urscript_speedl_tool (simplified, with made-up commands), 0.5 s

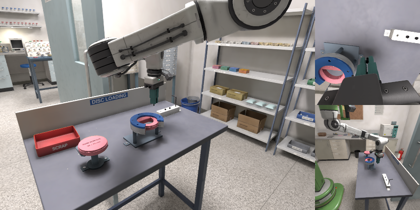R -12 303 838, 0 100 0, 53 0 85, 8. Base. Camera 441, 1 36 93, 100 -2 0

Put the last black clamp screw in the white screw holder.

speedl(in_tool([0.059, 0.185, 0.097, 0.01, 0.00, 1.46]), a=5)
rq_move(254)
set_base([0.000, 0.000, 0.000])
